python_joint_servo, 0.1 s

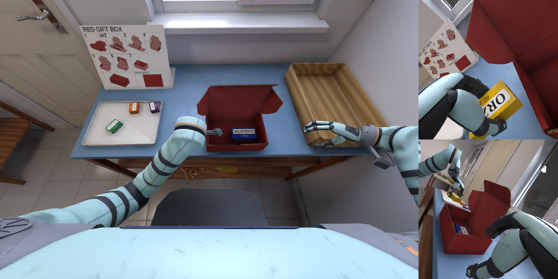R joints -12 57 18 104 147 -81 -36, 350 -363 904, 6 54 -84, 58 67 47, 59, tips 13 3 104, 18 75 105, 4 76 105. L joints 25 5 -39 126 46 -157 125, 391 63 870, 3 -5 -100, -92 -38 -1, 40, tips 13 -13 104, 18 -65 105, 3 -66 105. Torso joints 238. Base. Head 0 56. Camera 128 -2 1342, 45 0 -90, 0 -100 0
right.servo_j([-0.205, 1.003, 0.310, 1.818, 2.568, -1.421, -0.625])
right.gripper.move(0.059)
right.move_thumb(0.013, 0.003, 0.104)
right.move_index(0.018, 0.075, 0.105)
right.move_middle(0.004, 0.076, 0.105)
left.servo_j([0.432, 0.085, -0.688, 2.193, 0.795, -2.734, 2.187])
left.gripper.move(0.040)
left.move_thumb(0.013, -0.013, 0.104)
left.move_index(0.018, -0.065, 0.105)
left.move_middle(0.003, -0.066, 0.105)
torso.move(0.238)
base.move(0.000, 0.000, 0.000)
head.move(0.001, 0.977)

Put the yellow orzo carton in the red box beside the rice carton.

right.servo_j([-0.204, 1.003, 0.309, 1.818, 2.568, -1.420, -0.624])
right.move_thumb(0.013, 0.004, 0.104)
right.move_index(0.018, 0.075, 0.106)
right.move_middle(0.004, 0.075, 0.105)
left.servo_j([0.551, 0.086, -0.781, 2.098, 0.835, -2.623, 2.156])
left.gripper.move(0.025)
left.move_thumb(0.013, -0.023, 0.103)
left.move_index(0.018, -0.058, 0.104)
left.move_middle(0.003, -0.061, 0.104)
